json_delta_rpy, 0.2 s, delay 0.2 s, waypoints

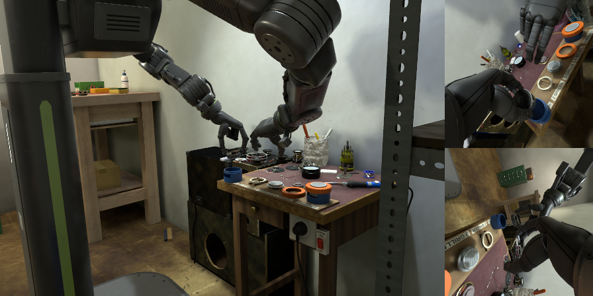R 408 -152 669, 47 36 -80, -32 92 22, 57, tips 12 5 104, 20 75 105, 5 74 105, -9 34 55, -18 32 50. L 379 -36 659, 0 -7 -100, -92 38 -3, 36, tips 14 -12 105, 20 -61 105, 5 -61 105, -9 -36 47, -18 -35 43. Base. Camera -233 -819 858, 58 79 -19, 80 -60 -4

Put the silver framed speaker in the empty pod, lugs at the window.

{"right": {"position": {"x": -0.6, "y": -16.1, "z": -14.1}, "rotation": {"roll": 2.6, "pitch": 21.1, "yaw": -20.5}, "thumb": {"thumb_x": 0.0, "thumb_y": -0.3, "thumb_z": 0.0}, "index": {"index_x": 0.0, "index_y": -0.5, "index_z": 0.0}, "middle": {"middle_x": 0.0, "middle_y": 0.2, "middle_z": 0.0}, "ring": {"ring_x": 0.0, "ring_y": 0.0, "ring_z": 0.1}, "little": {"little_x": 0.7, "little_y": 0.1, "little_z": -0.6}}, "left": {"position": {"x": -3.1, "y": 1.0, "z": -22.0}, "rotation": {"roll": 3.0, "pitch": -1.3, "yaw": -1.5}, "grip": 0.28, "thumb": {"thumb_x": 0.9, "thumb_y": -11.0, "thumb_z": -1.2}, "index": {"index_x": -1.4, "index_y": 4.6, "index_z": -0.5}, "middle": {"middle_x": -0.1, "middle_y": 4.7, "middle_z": -1.1}, "ring": {"ring_x": -0.2, "ring_y": -0.2, "ring_z": -0.3}, "little": {"little_x": 0.4, "little_y": 0.8, "little_z": 0.1}}, "base": {"forward": 0.3, "left": 0.5, "turn_left": 0.0}}
